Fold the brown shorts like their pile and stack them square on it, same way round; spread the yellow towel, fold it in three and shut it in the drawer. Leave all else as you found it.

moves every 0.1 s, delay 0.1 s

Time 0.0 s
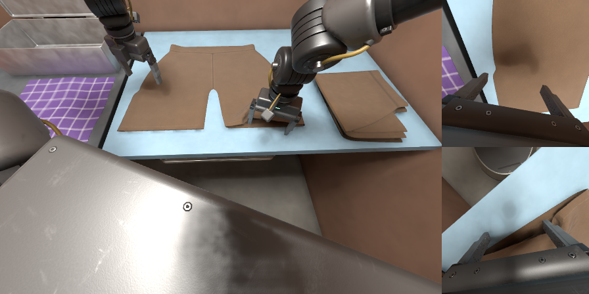C561 R539609329500600500407500536110e573497294 L435593369500600500593500464110e398495327 E521561

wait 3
E495498
E475490
E444478
E409465
E384455
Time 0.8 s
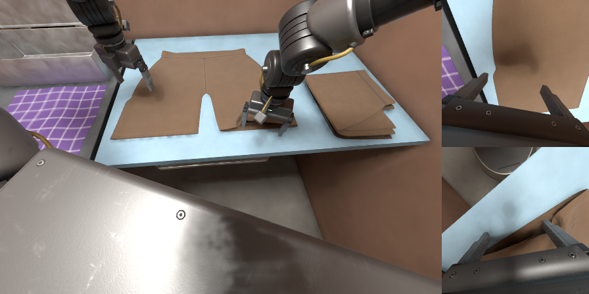C559 R531610331500600500404500528110e568497299 L423594363500600500596500472110e390495317 E516559

E371450
E377452
E399461
E434475
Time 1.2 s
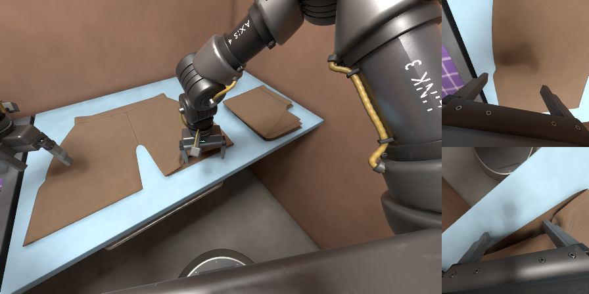C548 R480613331500600500402500478110e528501321 L371597307500600500598500522110e364498251 E487548

hold
hold
hold
hold
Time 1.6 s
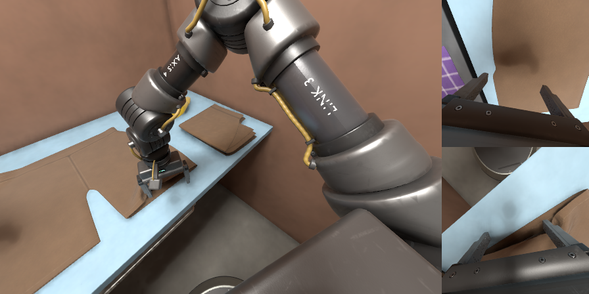C543 R458615323500600500410500457110e507502324 L357599275500600500590500543110e363500219 E474543

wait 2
E501500
E514497
E540490
E574482
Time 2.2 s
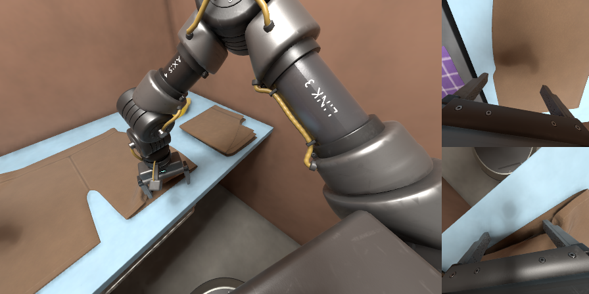C542 R460615324500600500409500459110e509503324 L358599278500600500591500541110e362500222 E476543

E605474
E625469
E628468
E614472
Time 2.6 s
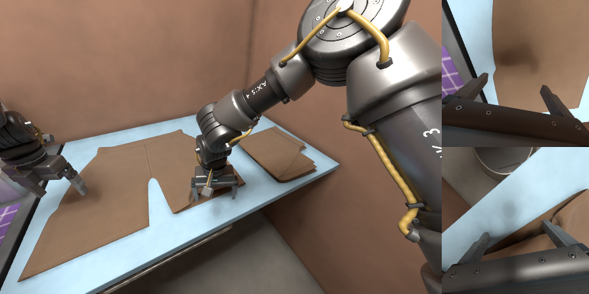C536 R503617331500600500400500501110e547505311 L391601332500600500600500499110e372502279 E500537

E585479
hold
hold
hold
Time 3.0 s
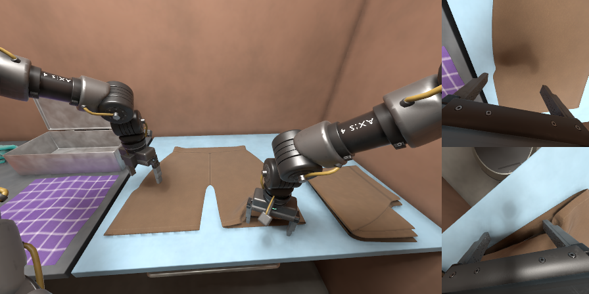C531 R538619324500600500406500535110e572506289 L433603363500600500594500465110e396504320 E520532

hold
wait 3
E505501
E525503
E556507
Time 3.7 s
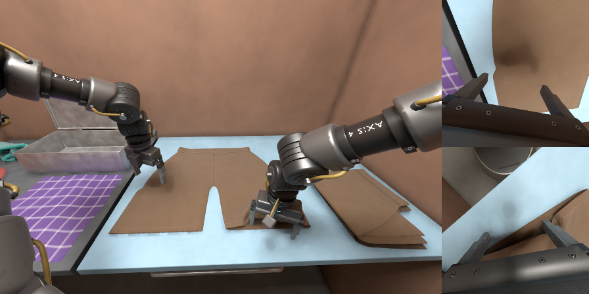C531 R539619323500600500407500537110e573506288 L435603364500600500593500463110e398504322 E521531

E590510
E617513
E632515
E630515
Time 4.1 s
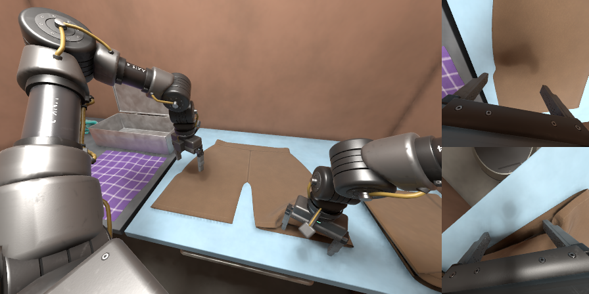C533 R566618307500600500423500563110e588506263 L479602377500600500578500437110e431503348 E539533

E612513
E581509
hold
hold
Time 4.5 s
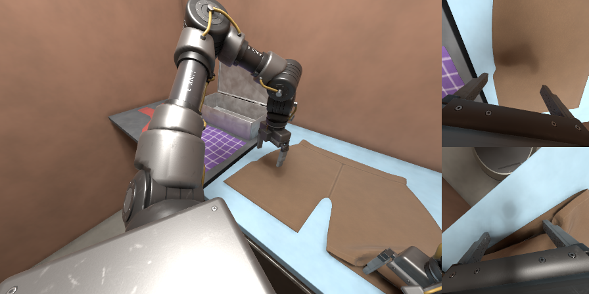C536 R595617266500600500462500593110e593505218 L553601370500600500538500407110e496502367 E568537

hold
hold
hold
hold
hold
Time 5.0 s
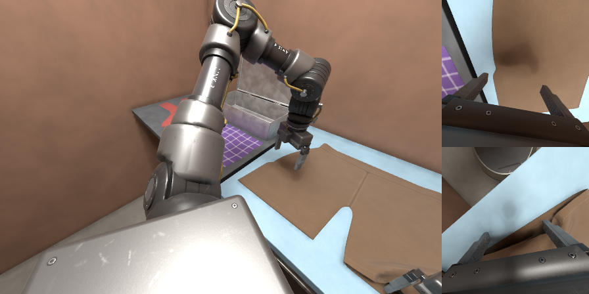C537 R597617259500600500469500595110e592504211 L563601365500600500531500405110e506502367 E572537

R500499500 L500499500
R500496500e500497500 L500496500e500497500
R500492500e500492500 L500492500e500492500
R500488500e500488500 L500488499e500487500
R500484499e500484500 L500484499e500484500
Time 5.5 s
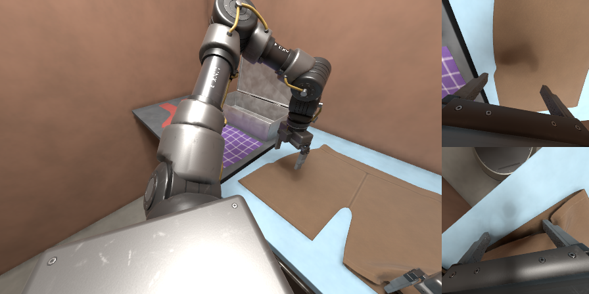C537 R597616259500600500469500595110e592505211 L563601366500600500531500405110e506503367 E572537

R500480499e500480500 L500480500e500480500
R500476500e500477499 L500476500e499477500
R499473500e499475499 L499473500e498475499
R499474500e499475499 L500473500e499476499
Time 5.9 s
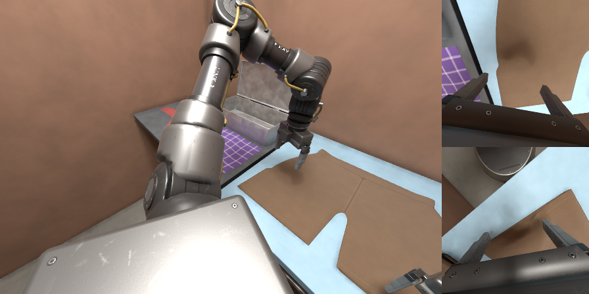C537 R597616259500600500469500595110e592505211 L563600365500600500531500405110e506503367 E572537

R500475499e499476499 L500475499e500476499
R500477500e500478500 L500477499e500478500
R501478500e500478500 L500478500e500478500
R500478500e500478500 L500478500e500478500
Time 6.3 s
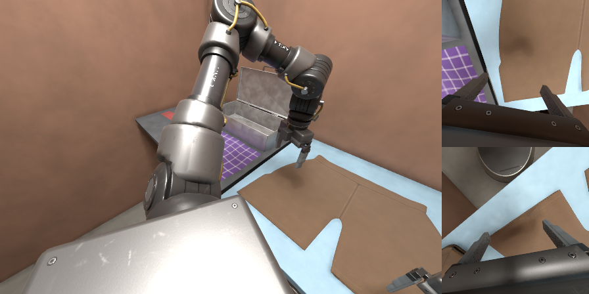C537 R597615259500600500469500595110e591504210 L563599365500600500531500405110e506502367 E572537

R500479500e500478500 L500479500e500478500
R500480500e500479501 L500480499e500479500
R500479500e500479500 L500479500e500479500
R500478500e500479500 L500478500e500479500
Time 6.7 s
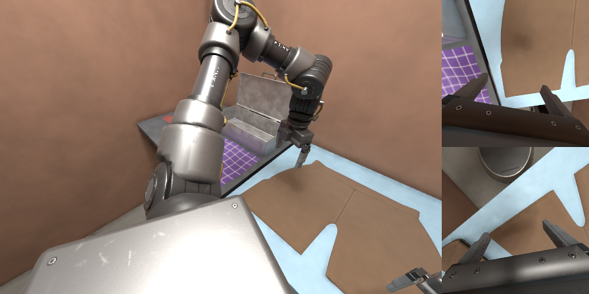C537 R597615260500600500469500595110e591504210 L563599365500600500531500405110e506502367 E572537

R500479499e500479500 L500478500e500479500
R500480499e500479500 L500479499e500479500
R500480500e500479500 L500480500e500479500
R500479500e501479500 L500480500e500479500
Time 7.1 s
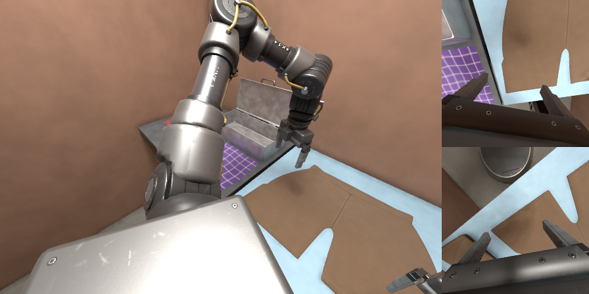C537 R597615259500600500469500595110e591504210 L563599365500600500531500405110e506502367 E572537

R500478500e500478500 L500478500e500478500
R500478500e500478500 L499478499e500478500
R500477500e500478500 L500477499e500478500
R499479499e501479500 L500479500e500479501
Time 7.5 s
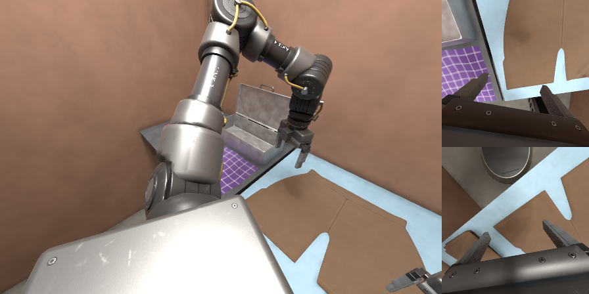C537 R597615259500600500469500595110e591504210 L562599365500600500531500405110e506502367 E572537

R500479499e500478500 L500479500e500479501
R500479500e500478500 L500479500e500478500
R500478500e500479500 L500478500e500478500
R499478500e500478500 L500477500e500478500
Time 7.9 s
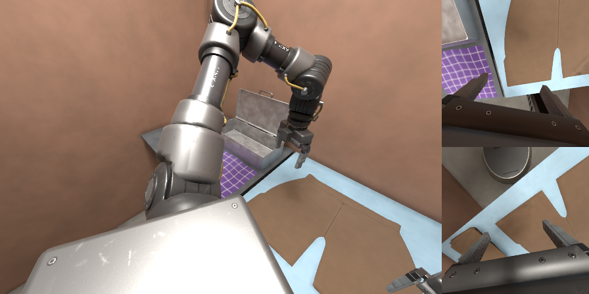C537 R597615259500600500469500595110e591504210 L563599365500600500531500405110e506502367 E572537

R500477500e500478500 L500477499e500478500
R500478500e500478500 L500478499e500478500
R500479500e500479500 L500479500e500478500
R500479499e500479500 L500479500e500478500
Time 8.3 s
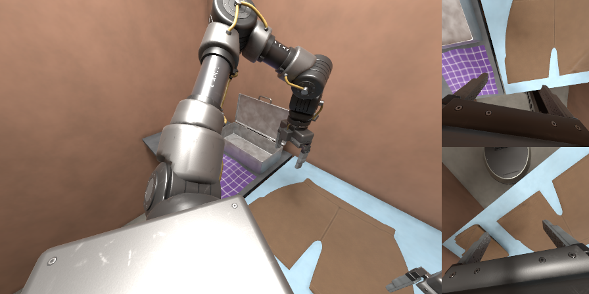C537 R597615260500600500469500595110e592504210 L563599365500600500531500405110e506502367 E572537

R500479499e500479500 L500479500e500479500
R500481500e501480501 L499481500e501480501
R500485500e502483503 L499485500e502483502
R500490500e502488502 L500490499e502487502
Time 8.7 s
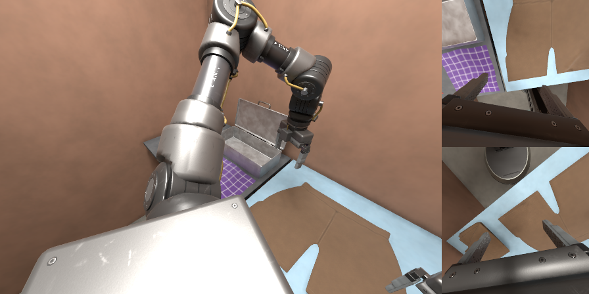C537 R597616260500600500469500595110e592505211 L562600366500600500531500405110e506503367 E572537

R500495500 L500495500
hold
hold
hold
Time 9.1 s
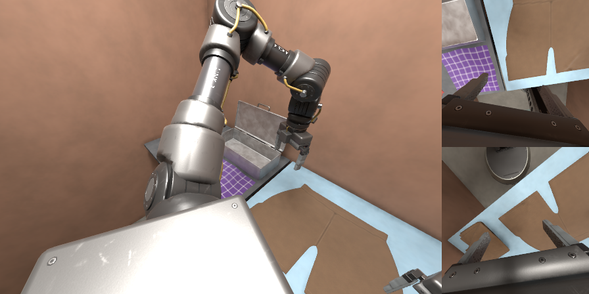C537 R597617259500600500469500595110e592505211 L562601366500600500531500405110e506502367 E572537

hold
L500499499
E498501
E483505
E454514
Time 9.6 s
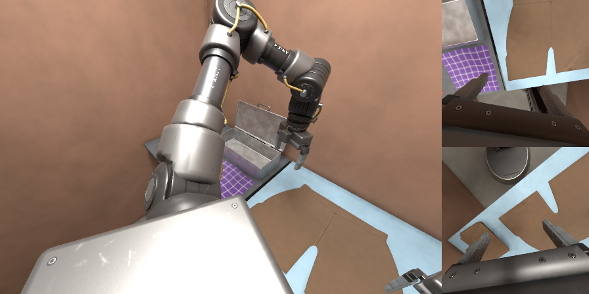C537 R597617260500600500469500595110e592505211 L562601366500600500531500405110e506502367 E572537

E419525
E388535
E368542
E361544
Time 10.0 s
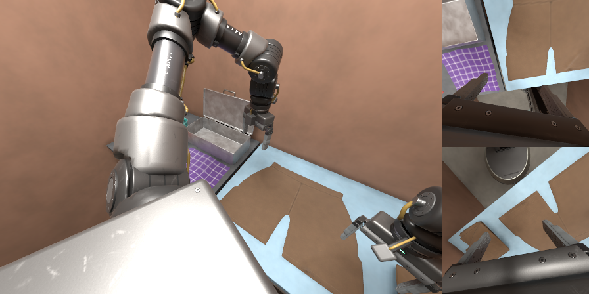C543 R582615291500600500439500579110e593502244 L514599379500600500561500421110e460500363 E552543

E371541
E395533
E431522
hold
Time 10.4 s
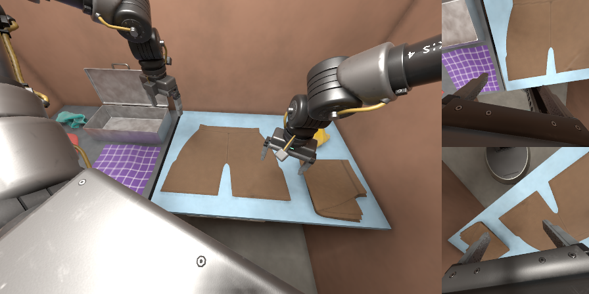C552 R544612324500600500409500542110e576500287 L443596370500600500591500458110e403497330 E524552

hold
hold
hold
hold
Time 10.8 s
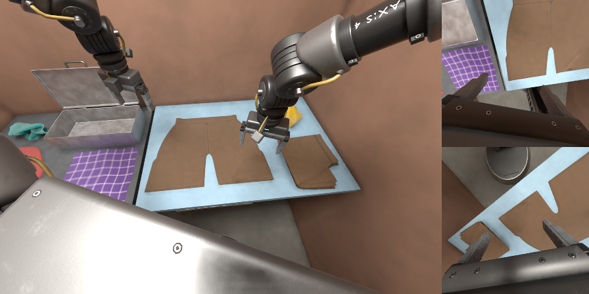C554 R532611329500600500405500530110e569499297 L426595363500600500595500470110e392497318 E517554

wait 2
L500499500
L498498500
L494497501501499499500
L490496501501498499500
L486495500501497498500
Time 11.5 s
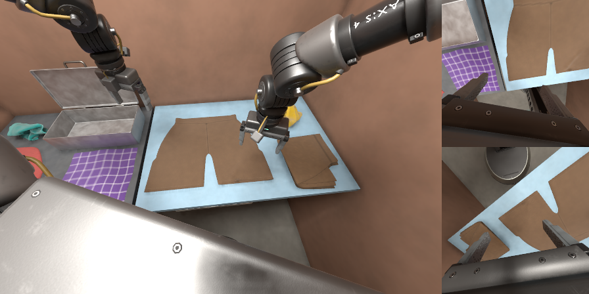C554 R532611329500600500405500530110e568499297 L423594363501600501596500471110e389497316 E517554

L483494500502497498500e486500487
L479493500502497497500e483500484
L476493499502497496500e481502482
L475494498502496495500e478504480
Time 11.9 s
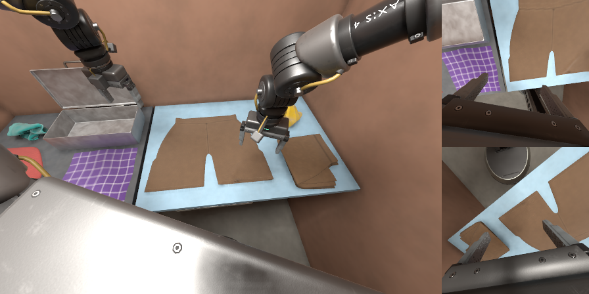C554 R532611329500600500405500530110e569499297 L417592363504600503597497475110e385497312 E517554

L473495498502496495500
L472496497503496494500
L472499495503496493500e472514475
L473502493502496492500e472516474
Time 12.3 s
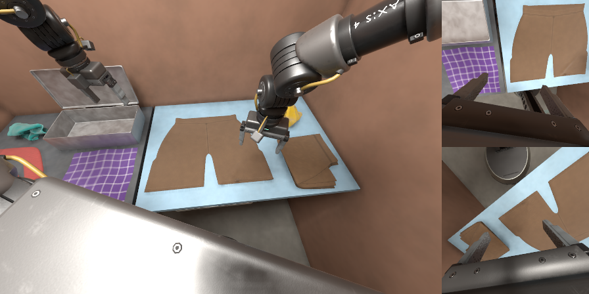C554 R532611329500600500405500530110e569499297 L406590362513599507597489480110e374500303 E517554

L475505492502497491500e473520476
L479508492502498490500e472526476
L483512492502499489500e473530478
L488516492502499488500
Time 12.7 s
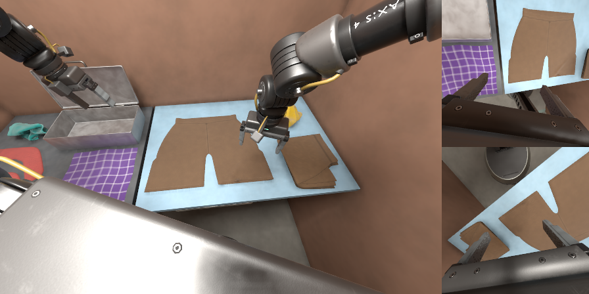C554 R532611330500600500405500530110e569499297 L396593359526596511596476483110e363508293 E517554

L494520493502501487500
L501523495502503486500e481542489
L509524498503505486500e484547494
L517524500503507486500e487547498
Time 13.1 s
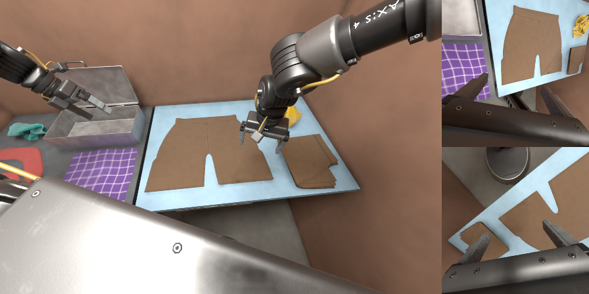C554 R532611330500600500405500530110e569499297 L394601357544589513589459480110e354524287 E517554

L525524502503508485500e492546504
L533523504504510485500e498546510
L540520507505512486500e502544517
L545516509505514487500
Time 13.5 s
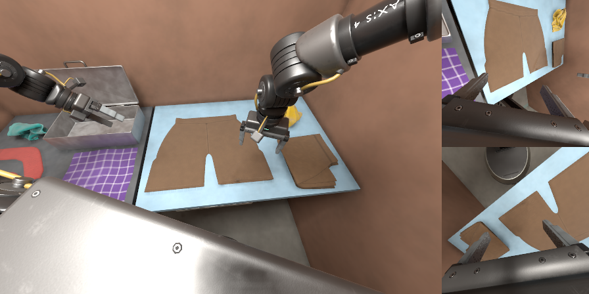C554 R532611330500600500405500530110e569499297 L405611358563577510575443467110e350543288 E517554

L550512511506515488500e511536528
L555509511506517489500e517531533
L557503512508518490500e520525536
L557498511508518492500e523517539
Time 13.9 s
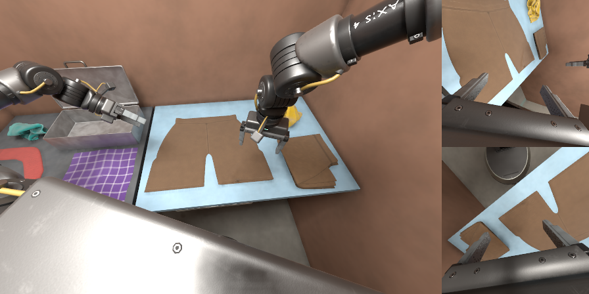C554 R532611329500600500405500530110e569499297 L426616362576565500555435447110e355558299 E517554

L557495509509518494500e526513539
L560494511509518495500e531506542
L564500512509518497500e537500545
L564503514510517499500e541494546
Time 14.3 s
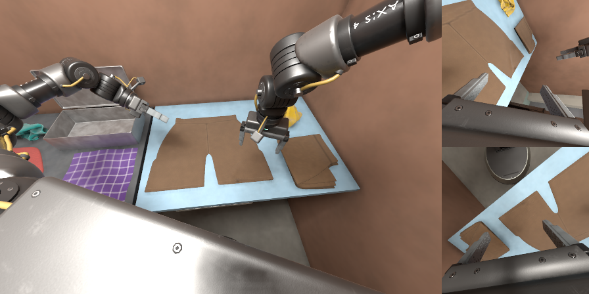C554 R532611330500600500405500530110e569499297 L450614366580559487533439428110e366564315 E517554

L562503514511516501500e544489544
L555502513511514503500e543483539
L547501511511513505500e542476532
L540499511512512507500e541472528
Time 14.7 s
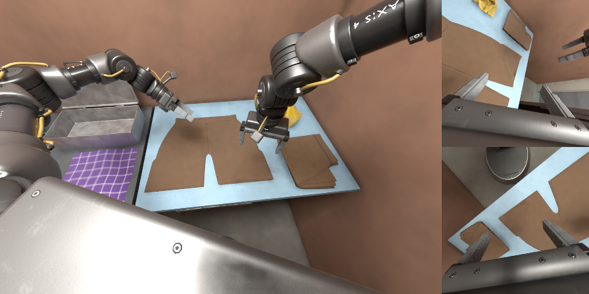C554 R532611329500600500405500530110e568499297 L474616372575563478516451414110e383560333 E517554

L533497512512511508500e540470524
L527496515513510508500e537468519
L521494516513509508500e533467514
L516493517512508509500e532468511
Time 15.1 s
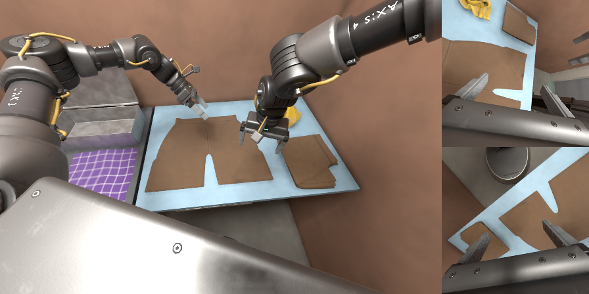C554 R532611329500600500405500530110e568499297 L487615377564574479506468405110e400548343 E517554

L513490517512507509500e529466507
L509491516512506508500e527469504
L506489516511505507500e522471501
L503489515510504507500e520475500
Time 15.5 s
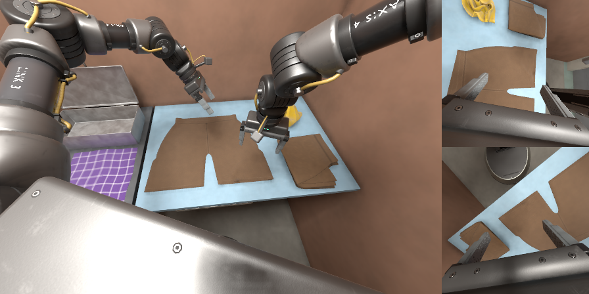C554 R532611329500600500405500530110e568499297 L492611384553584487499485401110e412534346 E517554

L502489514509503506500e518478499
L501490513507503505500e515480498
L500491510506502504500
L500493508505502503500
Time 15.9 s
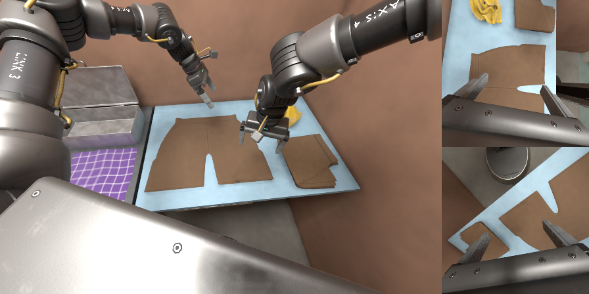C554 R532611329500600500405500530110e569499297 L493607390546589494495496400110e420525346 E517554

L499496505503501502500
hold
hold
hold
R489499494499507502500
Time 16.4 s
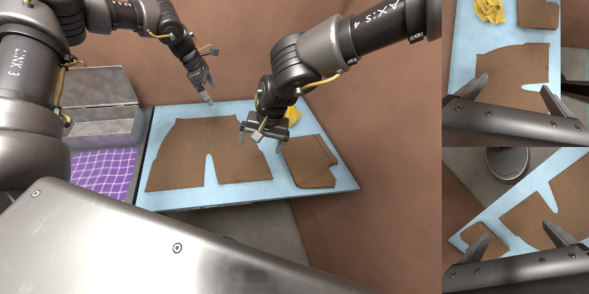C554 R532611329500600500405500530110e569499297 L492605392544590497494500400110e422522346 E517554

R478498488498513504495
R472497485497516504500
R471497486496517504490
R471497486496517505500
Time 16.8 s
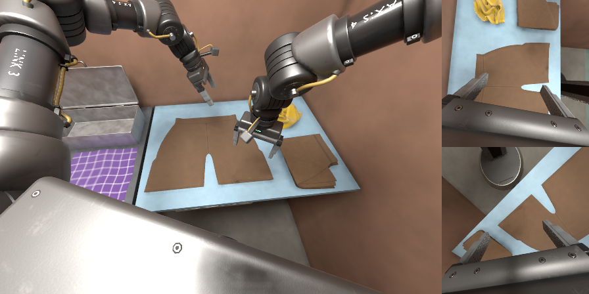C554 R525610326496600498410497543106e568500298 L492605392544590497494500400110e422522346 E517554

R472498487497517505495
R473498487497517505500
R473497487497516505495
R472497486497516505500
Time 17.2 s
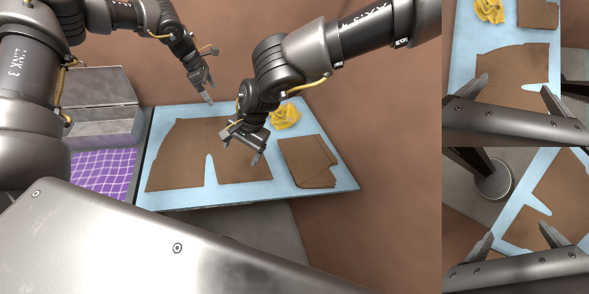C554 R514609320489599495423494564095e567502299 L492605392544590497494500400110e422522346 E517554

R472497486497516504495
R472498486497517504500
R471497487497517505495
R472497487497517505500
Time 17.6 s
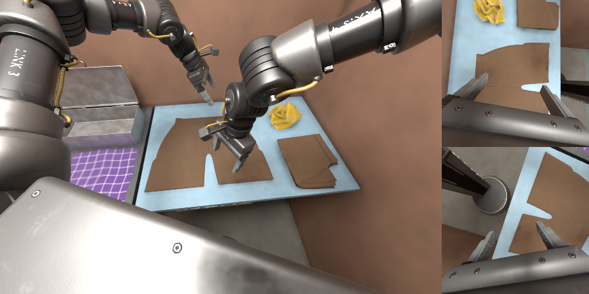C554 R502608315481598494441493580085e565505301 L492605392544590497494500400110e422523346 E517554

R472497487497517505495e492504502
R473498487497516505500
R472497487497516505495
R472497487497517505500
